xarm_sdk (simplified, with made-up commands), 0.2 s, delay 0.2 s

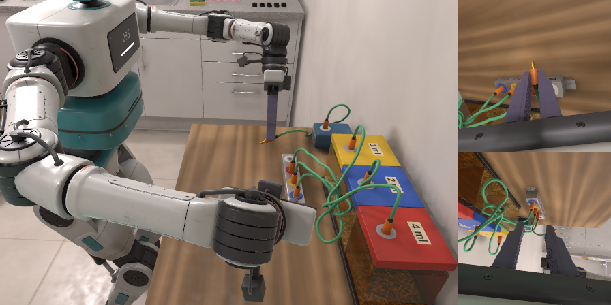R 535 -401 177, 21 79 -57, -97 26 0, 36. L 528 -62 100, 2 -46 -89, 4 89 -46, 12. Base. Camera 482 -857 603, -7 81 -58, 100 9 1
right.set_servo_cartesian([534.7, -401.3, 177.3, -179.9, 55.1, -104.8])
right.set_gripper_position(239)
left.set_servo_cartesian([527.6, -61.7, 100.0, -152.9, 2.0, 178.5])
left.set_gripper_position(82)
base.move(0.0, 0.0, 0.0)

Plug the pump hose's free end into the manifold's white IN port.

right.set_servo_cartesian([534.8, -401.3, 177.2, -179.8, 55.0, -104.8])
left.set_servo_cartesian([550.5, -61.7, 110.0, -149.4, 26.1, 167.3])
left.set_gripper_position(0)
base.move(0.1, 0.1, 0.0)
